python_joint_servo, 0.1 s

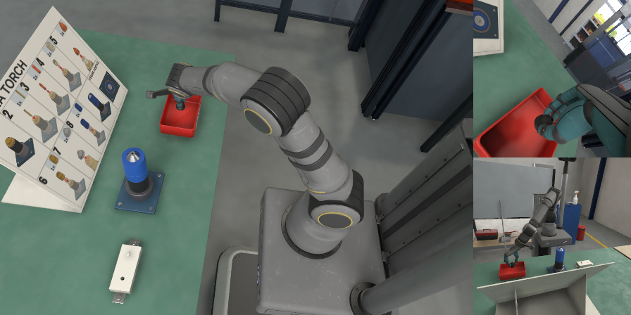R joints 7 35 -33 101 -23 27 71, 434 -335 69, 0 0 -100, 12 -99 0, 14, tips 12 24 104, 18 51 105, 4 51 106. Torso joints 565. Base. Camera 304 345 815, -5 -57 -82, -99 -9 12
arm.servo_j([0.122, 0.604, -0.573, 1.756, -0.401, 0.473, 1.237])
arm.gripper.move(0.014)
arm.move_thumb(0.012, 0.024, 0.104)
arm.move_index(0.018, 0.051, 0.105)
arm.move_middle(0.004, 0.051, 0.106)
torso.move(0.565)
base.move(0.000, 0.000, 0.000)

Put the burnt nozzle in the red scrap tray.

arm.servo_j([0.115, 0.664, -0.584, 1.780, -0.402, 0.402, 1.276])
arm.gripper.move(0.000)
arm.move_thumb(0.014, 0.036, 0.101)
arm.move_index(0.017, 0.045, 0.103)
arm.move_middle(0.003, 0.046, 0.103)
